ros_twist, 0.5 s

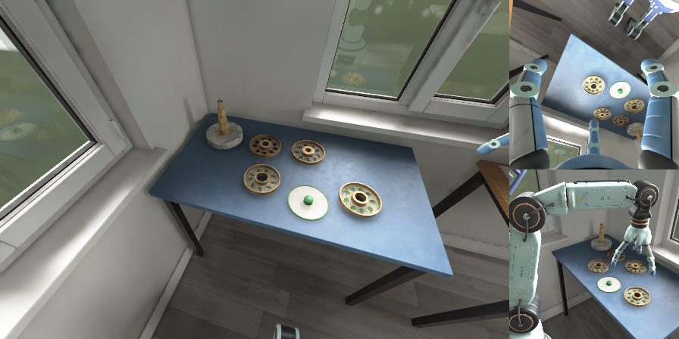R 360 -168 1180, 0 0 -100, 0 100 0, 142, tips 0 -82 147, 71 41 147, -71 41 147. Base. Camera 53 228 1437, 64 16 -75, 24 -97 0

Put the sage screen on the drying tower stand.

twist: {linear: {x: 0.000, y: 0.000, z: 0.000}, angular: {x: 0.00, y: 0.00, z: 0.00}}
gripper: {position: 0.142}
thumb: {thumb_x: 0.000, thumb_y: 0.000, thumb_z: 0.000}
index: {index_x: 0.000, index_y: 0.000, index_z: 0.000}
middle: {middle_x: 0.000, middle_y: 0.000, middle_z: 0.000}
cmd_vel: {linear: {x: 0.046, y: 0.075}, angular: {z: 0.000}}
